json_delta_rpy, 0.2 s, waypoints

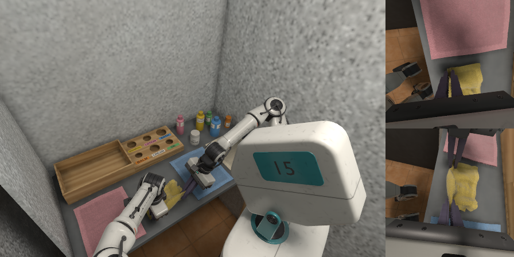R 407 -49 827, 25 39 -89, 95 -30 13, 5. L 446 93 818, 14 -4 -99, 94 -30 14, 7. Base. Camera 85 363 1666, 43 -61 -66, -79 -61 4

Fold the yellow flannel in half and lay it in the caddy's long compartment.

{"right": {"position": {"x": 0.0, "y": 0.2, "z": -0.9}, "rotation": {"roll": 0.0, "pitch": 0.3, "yaw": 0.1}, "grip": 0.00}, "left": {"position": {"x": -0.7, "y": 0.0, "z": -1.8}, "rotation": {"roll": 0.0, "pitch": 0.2, "yaw": 0.0}, "grip": 0.04}}
